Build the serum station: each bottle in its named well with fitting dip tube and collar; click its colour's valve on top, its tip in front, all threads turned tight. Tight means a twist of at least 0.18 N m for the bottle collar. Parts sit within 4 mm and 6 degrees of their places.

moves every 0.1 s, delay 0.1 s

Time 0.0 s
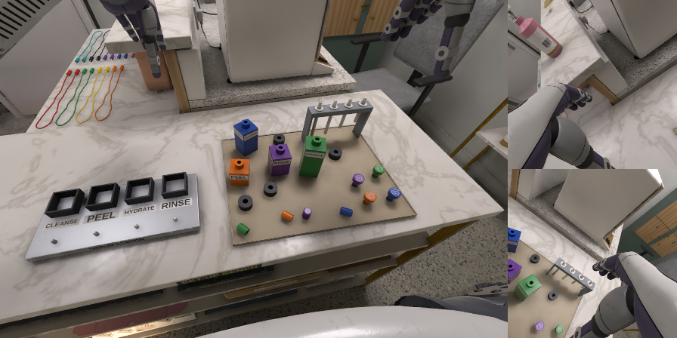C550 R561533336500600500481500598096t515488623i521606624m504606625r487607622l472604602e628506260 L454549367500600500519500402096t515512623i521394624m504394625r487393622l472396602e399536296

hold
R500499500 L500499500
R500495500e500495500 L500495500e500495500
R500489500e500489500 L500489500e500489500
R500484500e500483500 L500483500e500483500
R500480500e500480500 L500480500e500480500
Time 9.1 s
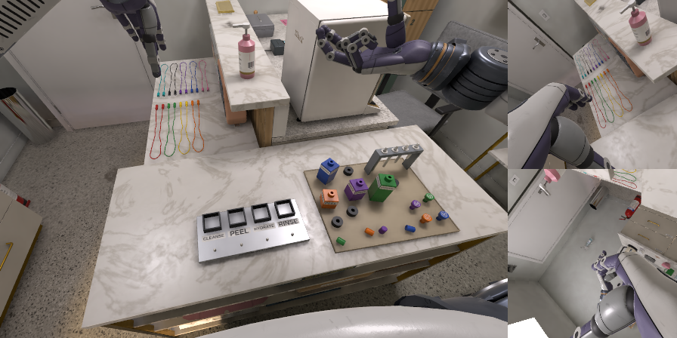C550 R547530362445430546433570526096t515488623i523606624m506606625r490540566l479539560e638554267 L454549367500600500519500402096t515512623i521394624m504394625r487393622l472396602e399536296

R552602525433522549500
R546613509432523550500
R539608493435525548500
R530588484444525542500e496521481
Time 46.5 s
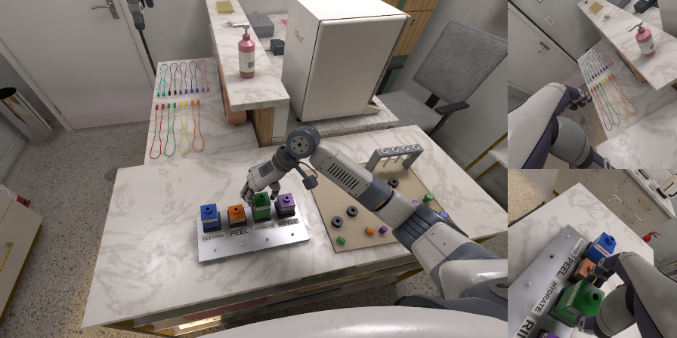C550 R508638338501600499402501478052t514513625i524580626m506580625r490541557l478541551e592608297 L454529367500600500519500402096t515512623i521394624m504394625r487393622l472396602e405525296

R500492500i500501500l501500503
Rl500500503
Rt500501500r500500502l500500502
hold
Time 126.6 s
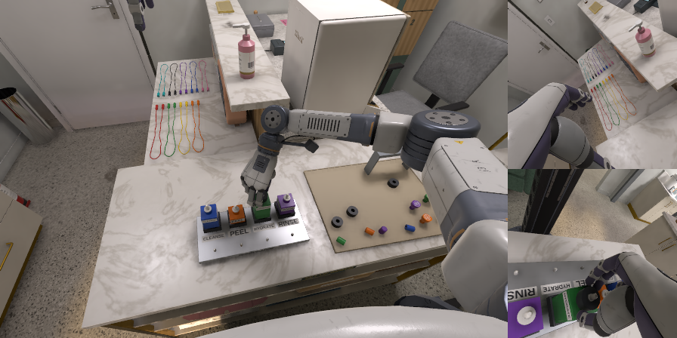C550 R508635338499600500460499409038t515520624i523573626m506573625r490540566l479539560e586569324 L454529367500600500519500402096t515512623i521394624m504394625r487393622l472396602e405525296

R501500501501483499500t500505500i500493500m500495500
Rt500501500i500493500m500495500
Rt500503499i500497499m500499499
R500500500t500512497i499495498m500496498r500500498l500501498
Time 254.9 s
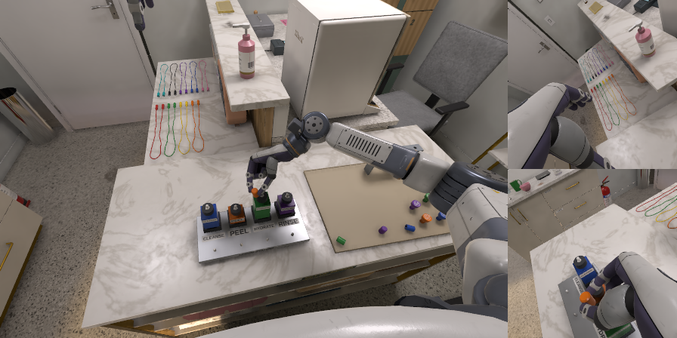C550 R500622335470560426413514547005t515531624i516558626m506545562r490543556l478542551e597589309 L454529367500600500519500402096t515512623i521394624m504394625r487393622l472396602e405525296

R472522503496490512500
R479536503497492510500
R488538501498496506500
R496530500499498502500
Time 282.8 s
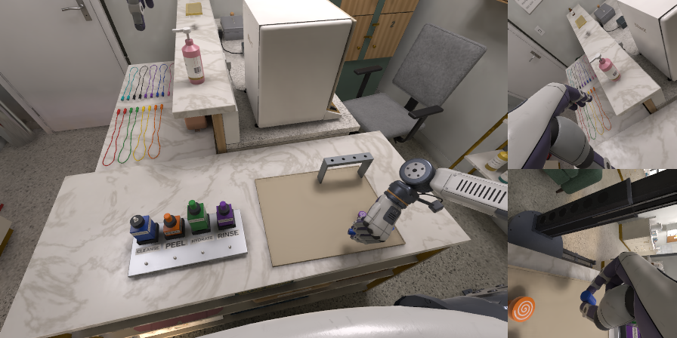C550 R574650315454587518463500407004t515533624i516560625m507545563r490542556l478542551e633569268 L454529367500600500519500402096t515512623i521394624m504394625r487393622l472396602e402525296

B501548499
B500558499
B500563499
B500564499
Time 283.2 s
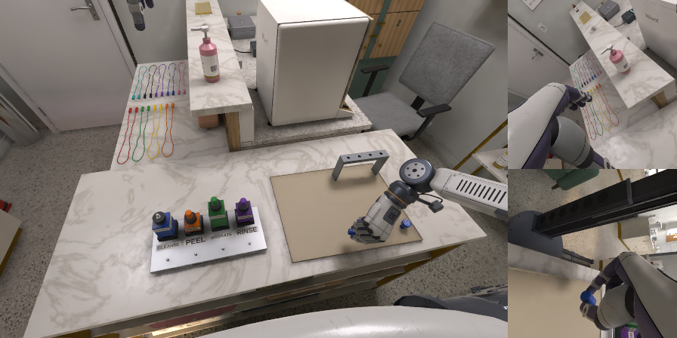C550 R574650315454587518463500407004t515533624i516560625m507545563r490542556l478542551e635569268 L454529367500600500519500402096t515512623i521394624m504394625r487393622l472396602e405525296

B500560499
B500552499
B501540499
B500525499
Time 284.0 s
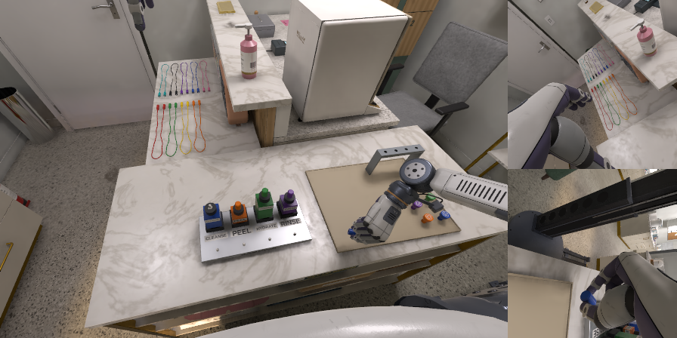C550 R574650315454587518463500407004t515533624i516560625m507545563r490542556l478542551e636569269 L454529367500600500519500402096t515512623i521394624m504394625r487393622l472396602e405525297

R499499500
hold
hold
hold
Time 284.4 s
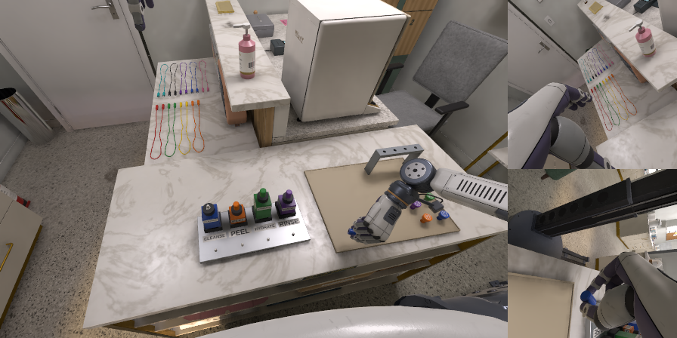C550 R574649315454587518463500407004t515533624i516560625m507545563r490542556l478542551e636568269 L454529367500600500519500402096t515512623i521394624m504394625r487393622l472396602e405525296

R501501500
hold
hold
R495485501498501499500
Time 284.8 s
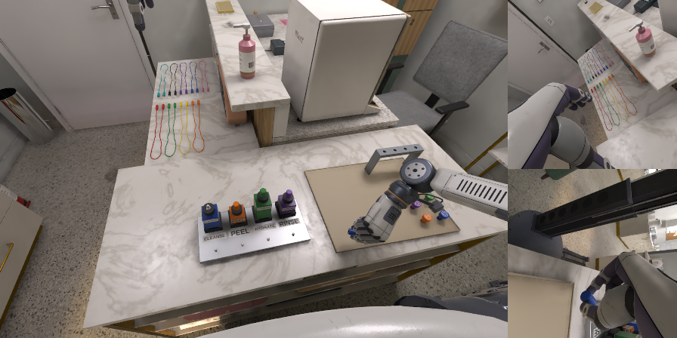C550 R574650315453587518463500407004t515533624i516560625m507545563r490542556l478542551e635568269 L454529367500600500519500402096t515512623i521394624m504394625r487393622l472396602e405525296

R490472502496503498500
R481472504492507497500
R471481505487510496500
R466487506485512495500
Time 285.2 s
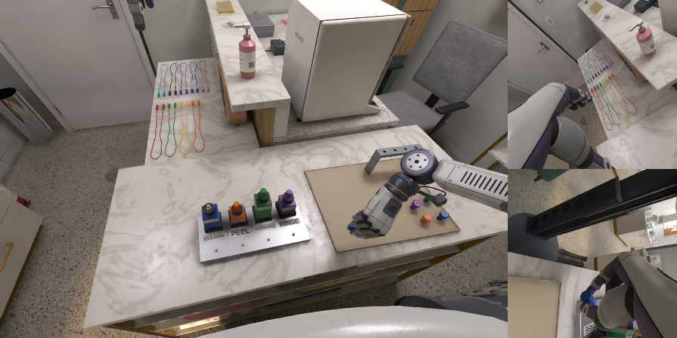C550 R571641316457589515459495409004t515533624i516560625m507545563r490542556l478542551e636567270 L454529367500600500519500402096t515512623i521394624m504394625r487393622l472396602e405525297

R465490507485512494500
R465491506485512494500
R466492506485512495500t503515496r500501499
R466492506485513495500
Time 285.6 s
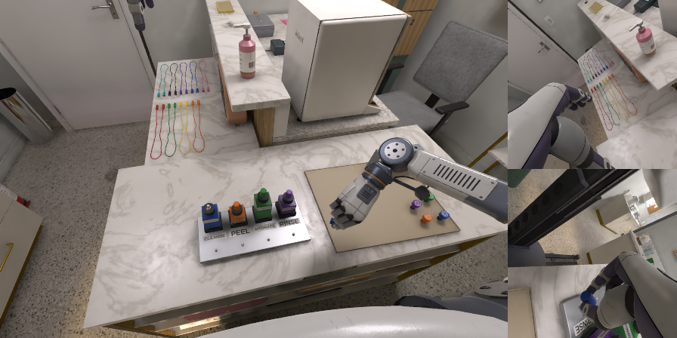C550 R557637318465594502444481420004t515533624i516560625m507545563r490542556l478542551e630579276 L454529367500600500519500402096t515512623i521394624m504394625r487393622l472396602e405525296

R467492506485513495500
R467492506485512494500
R466492507485512494500
R466493507485512495500
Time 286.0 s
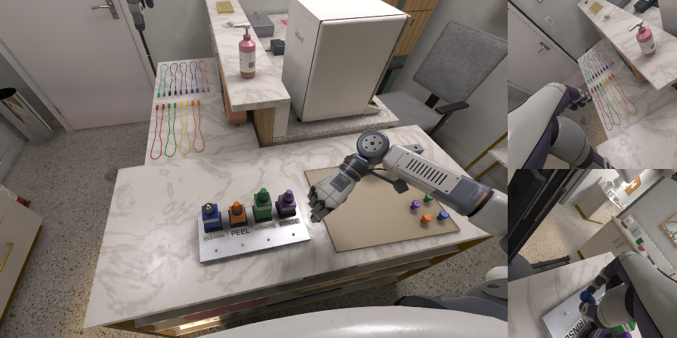C550 R543634320471595487429470436004t517533624i516560625m507545563r490543556l478542551e622588283 L454529367500600500519500402096t515512623i521394624m504394625r487393622l472396602e405525296

R467493507485513495500e481510518
R467493506485512494500
R467492506485512494500t500515495
R467492506485512495500
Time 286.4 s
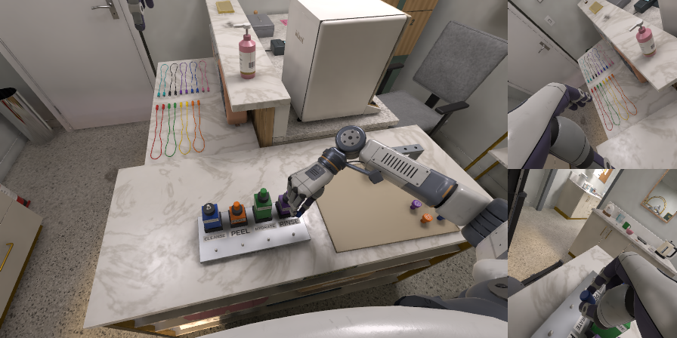C550 R530630323476592471417465457004t517533624i516560625m507545563r490543556l478542551e614593291 L454529367500600500519500402096t515512623i521394624m504394625r487393622l472396602e405525296

R467493506485513495500
R467493507486513495500
R467493506485512494500
R467493506485512494500
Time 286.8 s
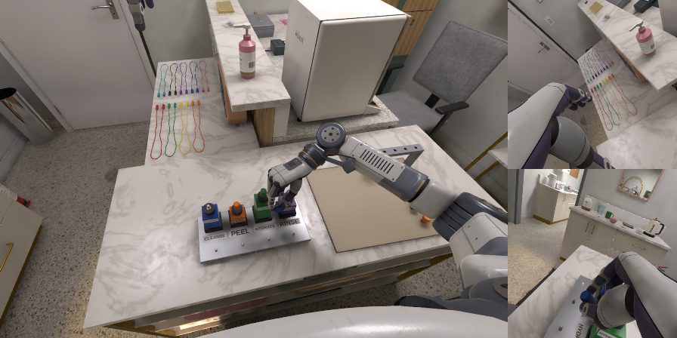C550 R516627325476586456409464480004t516533624i516560625m507545563r490543556l478542551e605597297 L454529367500600500519500402096t515512623i521394624m504394625r487393622l472396602e405525296

R467493506485512495500
R467493506486512495500
R467493506486512495500
R468493506485512494500e483500511
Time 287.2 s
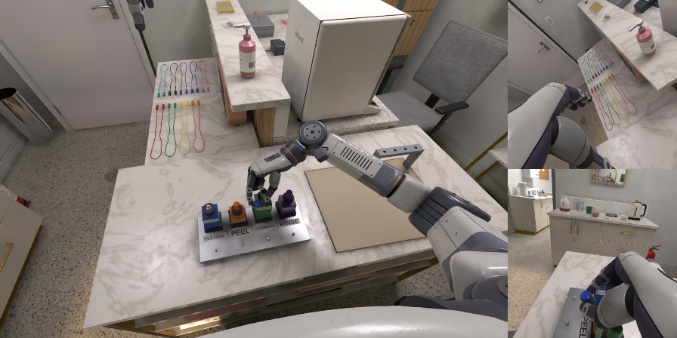C550 R500623327473576441404471506004t516533624i516560625m507545563r490543556l478542551e595600303 L454529367500600500519500402096t515512623i521394624m504394625r487393622l472396602e405525296

R468493506485513494500
R468493506485513494500
R468494505486512495500
R468494506486512495500
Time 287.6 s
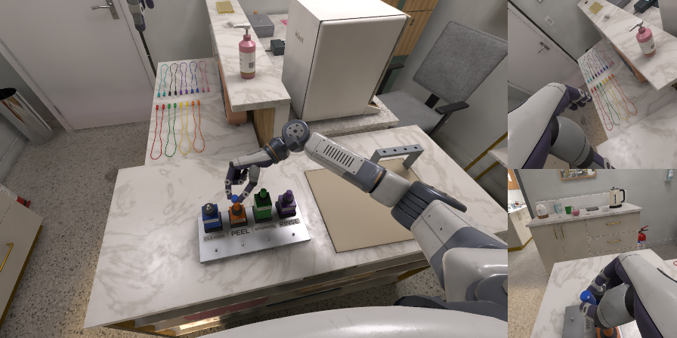C550 R488621329469566431405481525004t516533624i516560625m507545563r490543556l478542551e589600306 L454530367500600500519500402096t515512623i521394624m504394625r487393622l472396602e405525296

R468497506485512495500
R470507505486511495500
R474519504488510495500
R484526502493507497500
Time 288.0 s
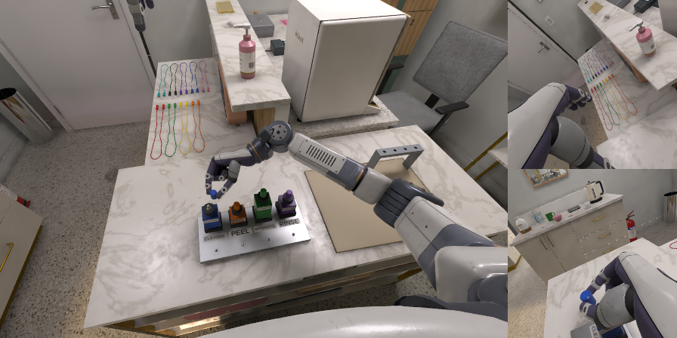C550 R475620331461553425410495543004t516533624i516560625m507545563r490543556l478542551e581601309 L454530367500600500519500402096t515512623i521394624m504394625r487393622l472396602e405525296

R494526501
R500518499
R501507500500500500500
hold
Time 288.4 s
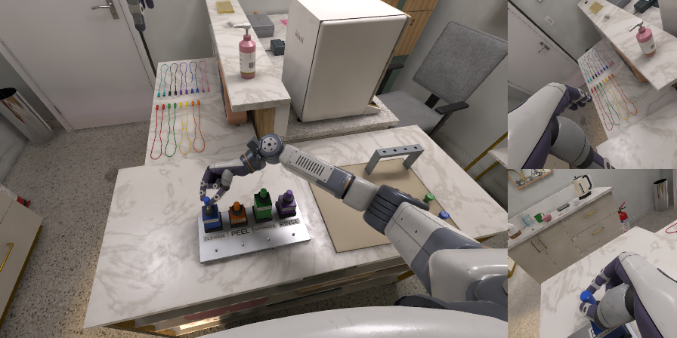C550 R471629332458549424412500548004t516533624i516560625m507545563r490543556l478542551e577605307 L454530367500600500519500402096t515512623i521394624m504394625r487393622l472396602e405525296

hold
R499503500
R499507500e500499501
R499509500e500500501
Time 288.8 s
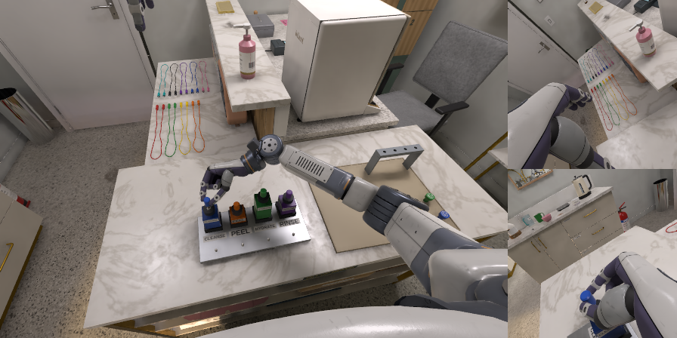C550 R471630332458549424412500548004t516533624i516560625m507545563r490543556l478542551e577605307 L454530367500600500519500402096t515512623i521394624m504394625r487393622l472396602e405525296

R500508500e499502499
R500508500
R500507500
R500505500
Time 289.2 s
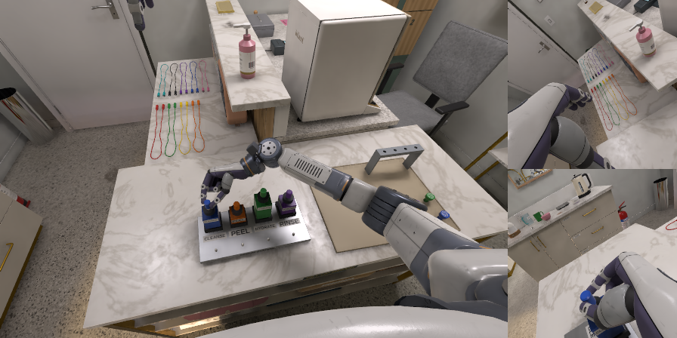C550 R471633332458549424412500548004t516533624i516560625m507545563r490543556l478542551e576606307 L454529367500600500519500402096t515512623i521394624m504394625r487393622l472396602e405525296

hold
hold
Rt501511497i502488496
R500500500500500499500t500504499i500496499
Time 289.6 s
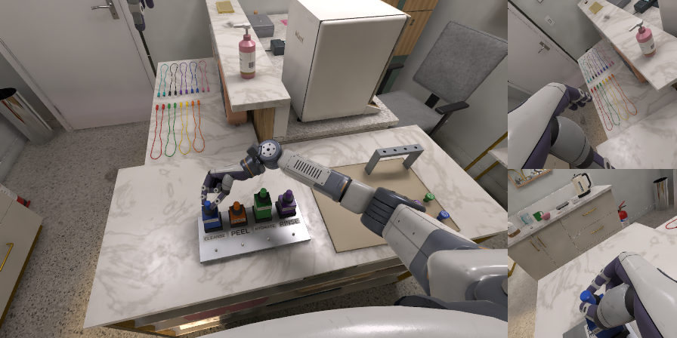C550 R471634332458549424412500548004t516533624i516560625m507545563r490543556l478542551e576606307 L454529367500600500519500402096t515512623i521394624m504394625r487393622l472396602e405525296

Rt500499500i500501500
R500498500500500500500t500497500i500503500
R500488500t500495500i500505500
R500477500t500492500i500509500m500499505r500498504l500498504
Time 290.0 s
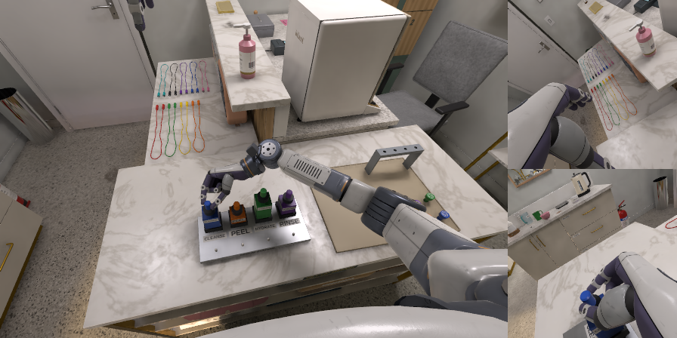C550 R471632332458549424412501548009t516530624i516563626m507545563r490543556l478542551e577605307 L454529367500600500519500402096t515512623i521394624m504394625r487393622l472396602e405525296

R500474500503499500500t500494500i500507500m500499504r500499503l500499503
R499480499506496499500t499506500i500495500m499499511r500498510l501498508
R499488499511493498500t500507500i500494500
R498493499514491498500t500507500i500494500
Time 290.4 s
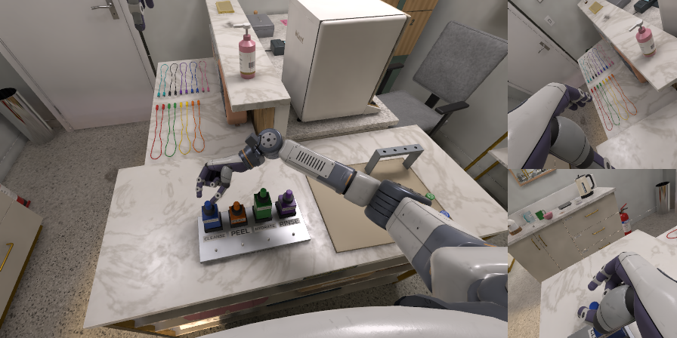C550 R471625332461554425411499545012t515528625i515566626m506543571r490540563l479539557e578603309 L454529367500600500519500402096t515512623i521394624m504394625r487393622l472396602e405525297

R498497499516491498500t500505500i500493500
R498498499516491498500t500505500
R498498498516490498500t500505500i501493500
R498497498516490498500t500505500i501493500
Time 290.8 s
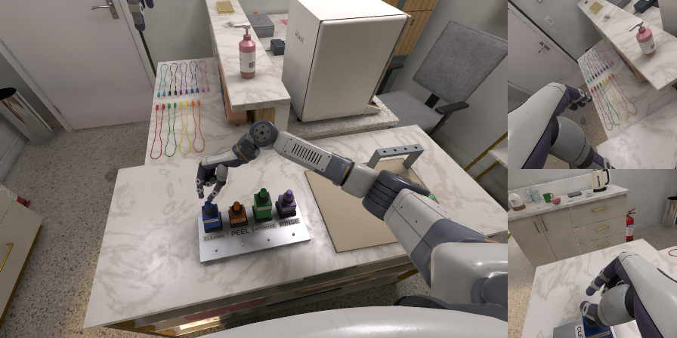C550 R470624332472571435406493532001t515535625i516558626m506544574r490540566l479539559e576599313 L454529367500600500519500402096t515512623i521394624m504394625r487393622l472396602e405525296

R498498497516490497500t500505500i501493499e497488509
R498498497516491497500t500505500
R498499498516491498500t500503499
R498499498516490498500t500506498i501493498m500500499r500500499
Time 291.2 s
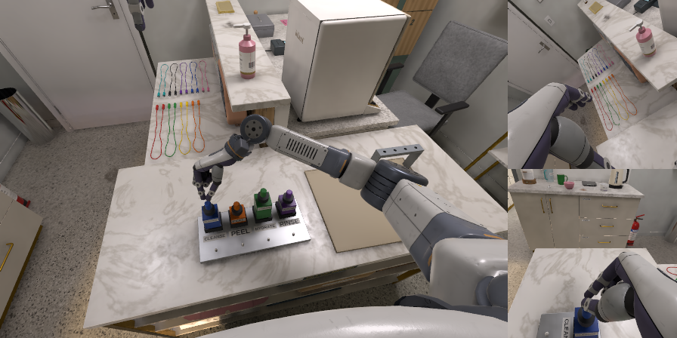C550 R470624331484585450402491517000t515539625i517552626m506544574r490540566l479539559e575594316 L454529367500600500519500402096t515512623i521394624m504394625r487393622l472396602e405525296

R498499497516490498500t500505498i501494498m501500497r500500497l500500498
R499499497516490498500
R499500497516491498500m500500497r500500497l500500497
R499500497516491497500t500505499i500499500l500500499
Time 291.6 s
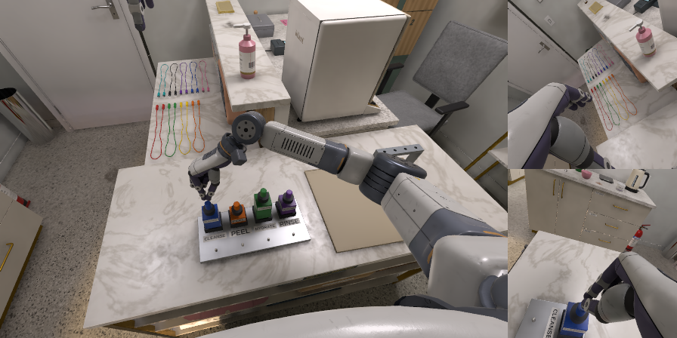C550 R470624331493596472400492499000t515538625i517549625m507544571r490540563l479539557e573591319 L454529367500600500519500402096t515512623i521394624m504394625r487393622l472396602e405525296

R499500497516490497500t500505499i500501500m499500500r500501500
R499500497516490498500m500500501r500500502l500500501
R499503497515491498500i500499500m500500502
R499505498513493498500t500503499i500501500l500500501
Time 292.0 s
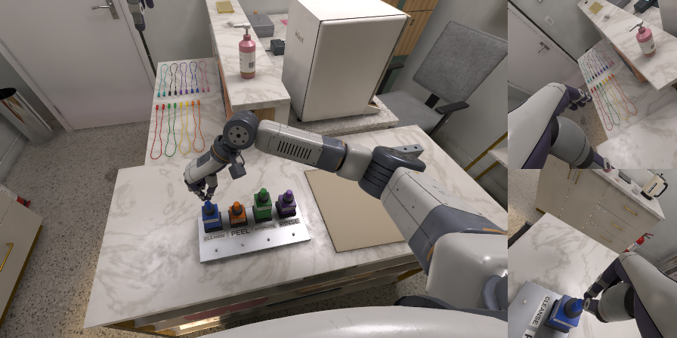C550 R470624330498600491401497486000t515539625i517550625m506544571r490540564l479539557e572588321 L454529367500600500519500402096t515512623i521394624m504394625r487393622l472396602e405525296

R499504499508496499500t500504499i501500500m500500502l500500501
Rt500507498i501496498m500500499r500500499l501500500e500496502
Ri501495498m500500497r499501498l501501498
hold
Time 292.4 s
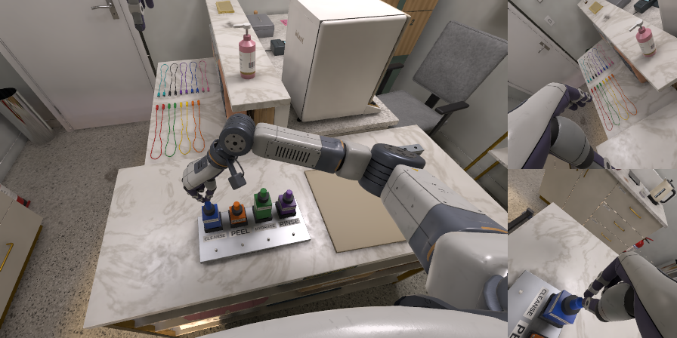C550 R469625330500600501402500481000t515541624i517552626m506544572r490540564l479539558e572587321 L454529367500600500519500402096t515512623i521394624m504394625r487393622l472396602e405525296

R501501500m500500497r500501498
R502507500r500500498l500500499
R502513501499500500500t501504499l500500499
R502516502r500500499
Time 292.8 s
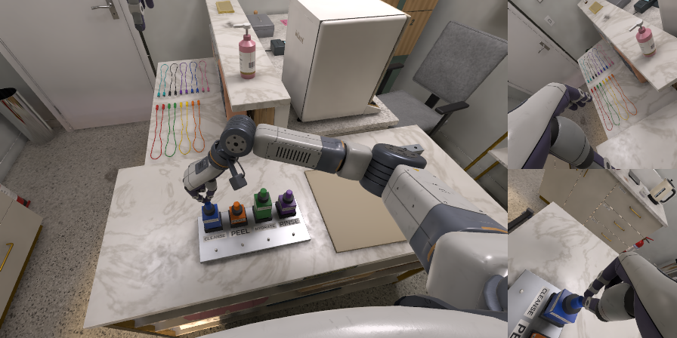C550 R470627330500600500402500481000t515541624i517552625m506544569r490541561l479540556e572587321 L454529367500600500519500402096t515512623i521394624m504394625r487393622l472396602e405525296

R501515502
R502517501t501507497i501491497
R503520501t501508497i501490496
R502513501
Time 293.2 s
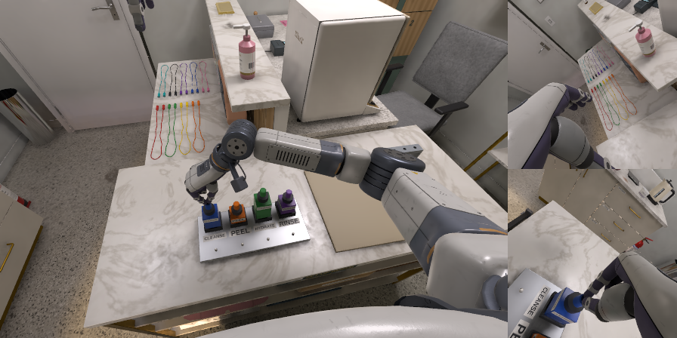C550 R469630332498600500402499481000t514540624i517552625m506544569r490541561l479540555e572589321 L454529367500600500519500402096t515512623i521394624m504394625r487393622l472396602e405525298

R502503501
R501494501t502509498i502490497
R501487501
R500487499t501509497i501492497
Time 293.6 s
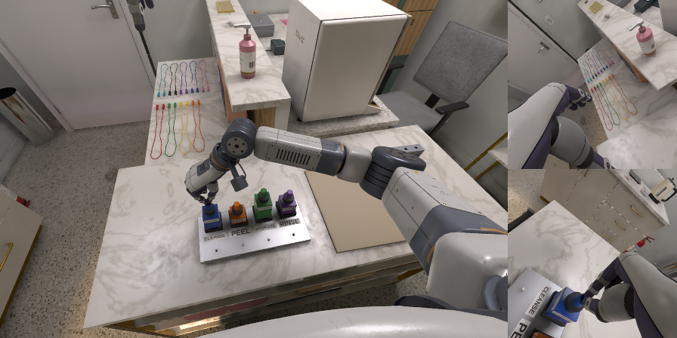C550 R470628331500600499402500481000t514541624i517551625m506544569r490541561l479540555e573588320 L454530367500600500519500402096t515512623i521394624m504394625r487393622l472396602e405525296

Rt502511497i501490497m500500499
Rt501512496i501490496r500501499l500500499
Rt502513496i502488496m500500498r500501498
Rt502514495i502487495m500501498l500501498
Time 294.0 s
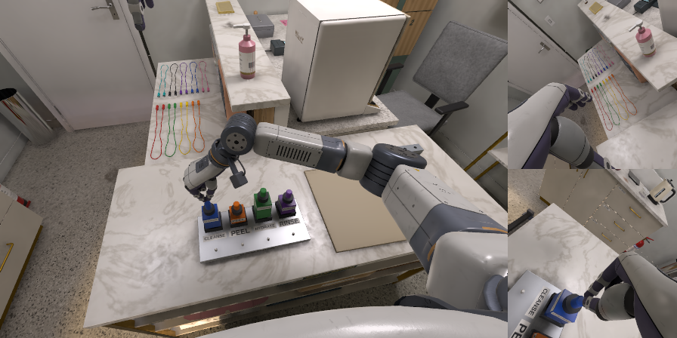C550 R470625331500600500402500481000t514542625i517551626m506544568r490541560l478540555e572587322 L454529367500600500519500402096t515512623i521394624m504394625r487393622l472396602e405525297

Rt503515495i503485495m500501498r500501498
R504497500t502513495i502487495m500501498
R510492501t502505498i501494498m500500497r500501497l500501498
R520494504t500500499i498502500m500499501r500499501l501499501
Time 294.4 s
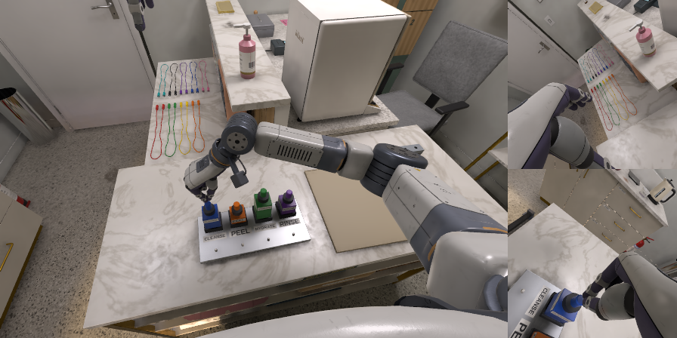C550 R471625331500600500402500481000t514541625i518550625m506545565r490542558l478541553e573587321 L454529367500600500519500402096t515512623i521394624m504394625r487393622l472396602e405525296

R531503507500499500500t501501499i500503501m500499505r500498504l501498503
R538512508m500499507r500498506l501498505
R537517507t501505499i500499500m500500506r500499505l500499504
R528518505t501507498i501496498m500500502r500500501l500500501
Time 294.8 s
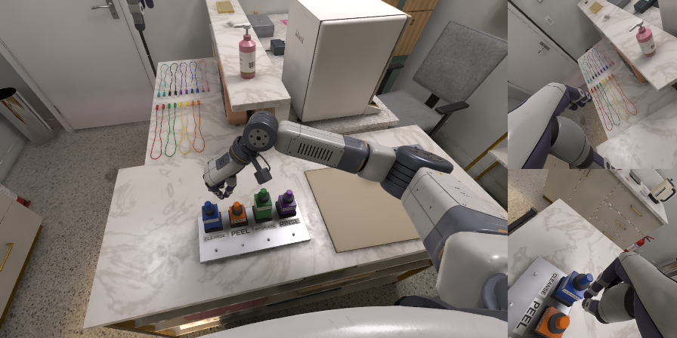C550 R485628333500600500402500480000t514540624i517552626m506543571r490540563l479539557e586587317 L454529367500600500519500402096t515512623i521394624m504394625r487393622l472396602e405525296

R515519503m500500499r500501499
R504515501m500500497r500501498l500501498
R500509500i500496499
Ri500496499r499500499
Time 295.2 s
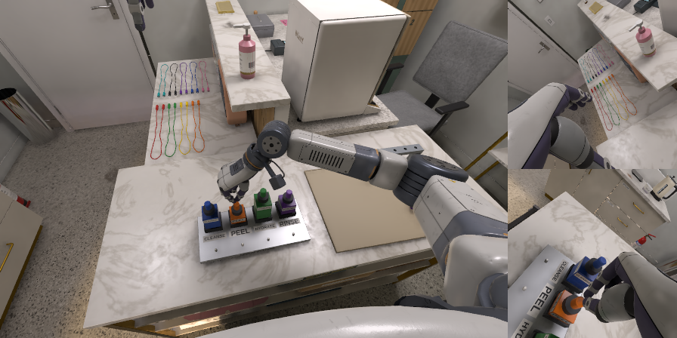C550 R489634334500600500402500480000t514541624i518552626m506544569r490541562l478540556e589589315 L454529367500600500519500402096t515512623i521394624m504394625r487393622l472396602e405525296

Rt501504499
Rr500500499
R500503500r500500499
R500510502
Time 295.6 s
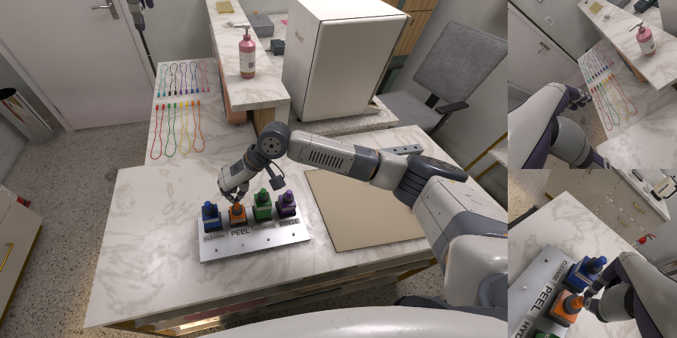C550 R489634334500600500402500480000t514541624i517552626m506544569r490541561l478540555e589589315 L454529367500600500519500402096t515512623i521394624m504394625r487393622l472396602e405525296

R500515502501500500500
R501515502
R501514501t501504498i501494498
R503519501t502508497i502490496
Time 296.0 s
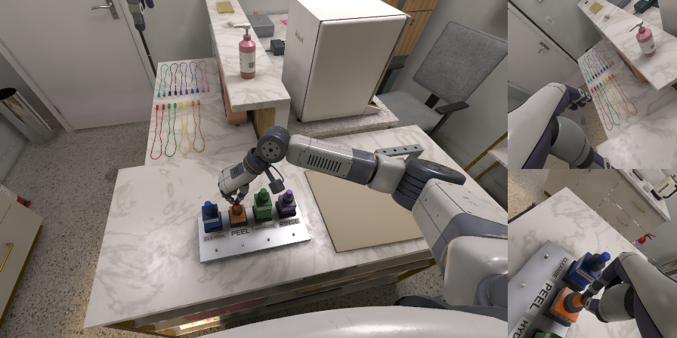C550 R489638336499600501402499480000t514540624i517552626m506544569r490541561l478540555e588591314 L454529367500600500519500402096t515512623i521394624m504394625r487393622l472396602e405525297

R503516501e500502499
R502507499
R502498499i500490496
R501489499t501510498
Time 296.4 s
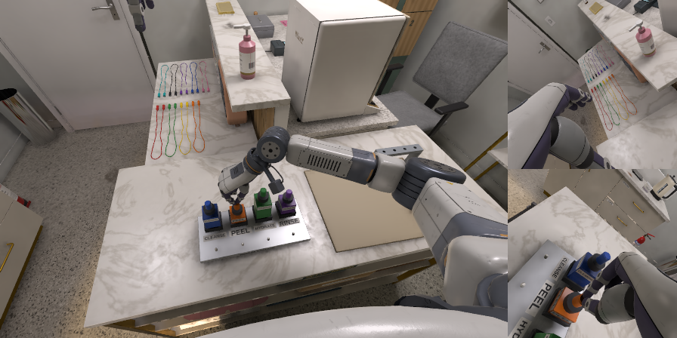C550 R489637335500600501402500480000t514540624i518551625m506544569r490541561l478540555e589589314 L454530367500600500519500402096t515512623i521394624m504394625r487393622l472396602e405525296

R501486499
R500490498t502510497i501492497
Rt502512497i501490497m500500499l501500499
Rt503513496i502489496m500501498r500501499
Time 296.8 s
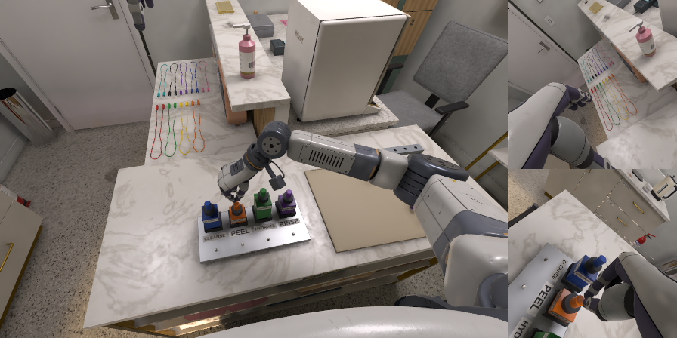C550 R489633335500600501402500480000t513542624i517551625m506544568r490541561l478540555e589588315 L454529367500600500519500402096t515512623i521394624m504394625r487393622l472396602e405525297

Rt503513496i502487496r500501498l500500498
Rt503512496m500501498
Rl500501499
Rt502501499i500501500m500499500l501500500
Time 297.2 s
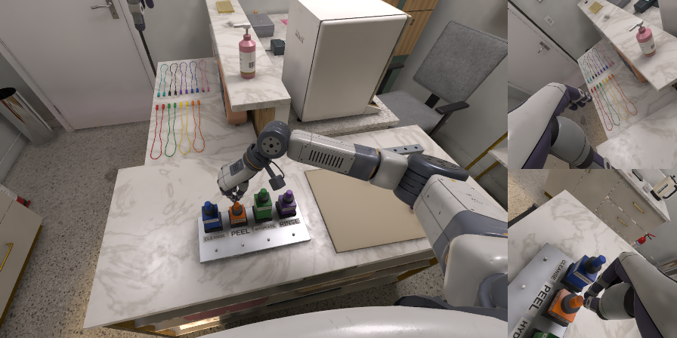C550 R489633335500600500402500480000t513541625i517550625m506545566r490542559l478540553e589588315 L454529367500600500519500402096t515512623i521394624m504394625r487393622l472396602e405525296

Rt502501499m500499504r500499503l501499503
Rt502501499m500499505r500499505l501499504
Rm500500505r500499505l500499504
Rt501503499i500501500m500500504r500499504l500500503
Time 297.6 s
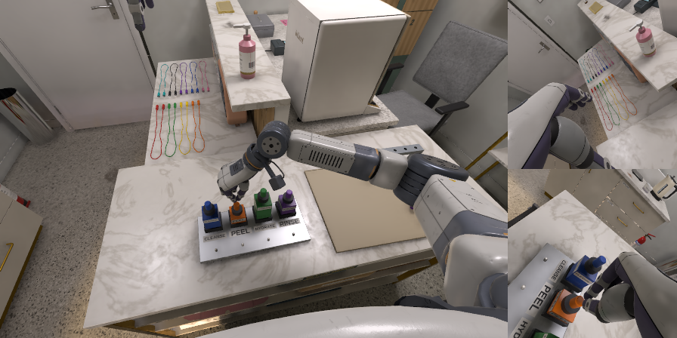C550 R489633335500600501402500480000t513539625i517550625m506543571r490541563l479539557e589588315 L454529367500600500519500402096t515512623i521394624m504394625r487393622l472396602e405525296

Rt501504499
hold
Ri500501500
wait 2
Ri500502500
hold
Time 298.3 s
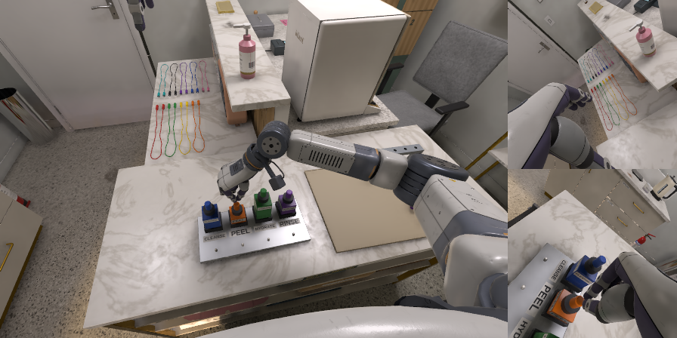C550 R489633335500600501402500480000t513539624i518549625m506543573r490540565l479540559e589588315 L454529367500600500519500402096t515512623i521394624m504394625r487393622l472396602e405525296

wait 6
Rt501503499
hold
hold
Rt501504499i500502500
hold
hold
hold
hold
hold
Rt501503499
hold
hold
Rt501504499i500502500r500500499
Rm500500499
hold
Ri500502500
hold
hold
Rt501503499
R501498500
R505490501
R512479502t501504499
R523473505l500500499
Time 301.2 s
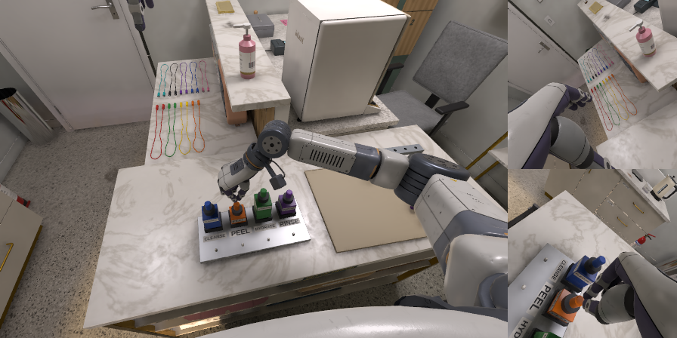C550 R490632335500600501402500480000t513539624i518549625m506543572r490540565l479540559e590587315 L454529367500600500519500402096t515512623i521394624m504394625r487393622l472396602e405525296

R533472506
R538474507i500502500
R536479507
R525494505
